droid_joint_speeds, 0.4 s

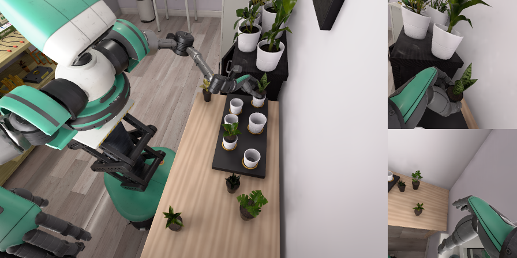R joints 78 109 -25 121 -72 85 -147, 372 -380 363, 2 14 -99, 99 -15 0, 96, tips 15 -12 123, 21 106 124, 4 106 125, -13 107 122, -28 104 102. L joints 54 61 -57 113 2 -91 161, 604 370 101, 85 7 -52, 8 -100 0, 27, tips 15 -17 124, 15 -75 126, 6 -44 65, -10 -42 58, -21 -40 53. Torso joints 186. Camera 645 -356 723, -30 54 -79, 91 40 -7

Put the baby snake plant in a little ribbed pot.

[0.00, 0.00, 0.00, 0.00, 0.00, 0.00, 0.00, 0.00, 0.000, 0.000, 0.000, 0.000, 0.000, 0.000, 0.000, 0.000, 0.000, 0.000, 0.000, 0.000, 0.000, 0.000, 0.000, -0.04, -0.02, -0.01, -0.03, -0.04, 0.03, 0.03, 0.87, 0.000, 0.000, 0.000, 0.000, 0.000, 0.000, 0.000, 0.000, 0.000, 0.000, 0.000, 0.000, 0.000, 0.000, 0.000, 0.000]
